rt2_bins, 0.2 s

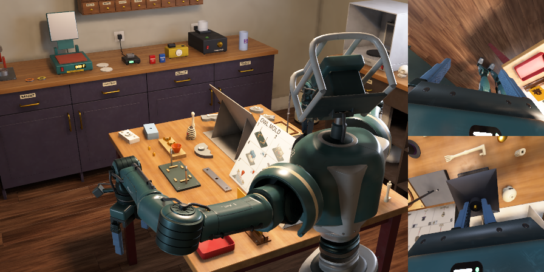R 439 -608 186, -1 -1 -100, -93 38 0, 26. L 380 426 266, 0 0 -100, 26 -97 0, 110. Base. Camera -426 1039 1053, 60 -67 -44, -75 -66 -1

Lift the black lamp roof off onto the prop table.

0 129 128 146 128 128 128 214 128 128 128 128 128 128 0 128 128 128
